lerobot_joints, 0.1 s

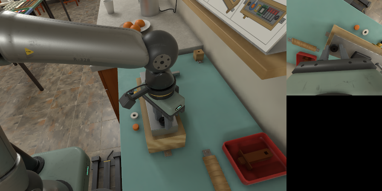R joints -67 14 -63 103 13 71 151, 465 101 131, 0 0 -100, -49 87 0, 32. Torso joints 409. Camera 423 -174 524, 0 70 -71, 98 -13 -13
{"j1.pos": -67.5, "j2.pos": 13.7, "j3.pos": -63.0, "j4.pos": 102.7, "j5.pos": 12.9, "j6.pos": 71.3, "j7.pos": 151.4, "grip.pos": 29, "t1.pos": 408.6}

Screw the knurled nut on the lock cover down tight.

{"j1.pos": -63.9, "j2.pos": 12.3, "j3.pos": -58.1, "j4.pos": 102.7, "j5.pos": 11.1, "j6.pos": 71.0, "j7.pos": 131.7, "grip.pos": 29, "t1.pos": 408.6}
